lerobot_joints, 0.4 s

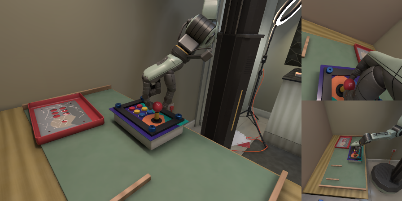R joints -54 14 85 -33 -81 64, 485 383 925, 0 0 -100, 99 -17 0, 16, tips 20 31 148, 21 77 150, 8 54 75, -14 52 68. Torso joints 813. Base. Camera 648 860 1166, -26 -87 -41, -96 27 3
{"j1.pos": -53.9, "j2.pos": 13.6, "j3.pos": 84.9, "j4.pos": -33.0, "j5.pos": -81.5, "j6.pos": 63.8, "grip.pos": 14, "thumb_x.pos": 20.3, "thumb_y.pos": 30.7, "thumb_z.pos": 148.3, "index_x.pos": 20.9, "index_y.pos": 77.1, "index_z.pos": 150.2, "middle_x.pos": 8.3, "middle_y.pos": 53.7, "middle_z.pos": 75.3, "ring_x.pos": -13.6, "ring_y.pos": 52.1, "ring_z.pos": 67.5, "t1.pos": 812.9, "forward.pos": 0.0, "left.pos": 0.0, "turn_left.pos": 0.0}

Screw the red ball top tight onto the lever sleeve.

{"j1.pos": -56.2, "j2.pos": 23.2, "j3.pos": 70.8, "j4.pos": -36.8, "j5.pos": -97.3, "j6.pos": 93.0, "grip.pos": 0, "thumb_x.pos": 21.5, "thumb_y.pos": 43.6, "thumb_z.pos": 145.4, "index_x.pos": 22.6, "index_y.pos": 64.9, "index_z.pos": 146.9, "middle_x.pos": 8.3, "middle_y.pos": 53.8, "middle_z.pos": 75.2, "ring_x.pos": -13.6, "ring_y.pos": 52.2, "ring_z.pos": 67.6, "t1.pos": 812.8, "forward.pos": -0.2, "left.pos": 0.0, "turn_left.pos": 0.0}
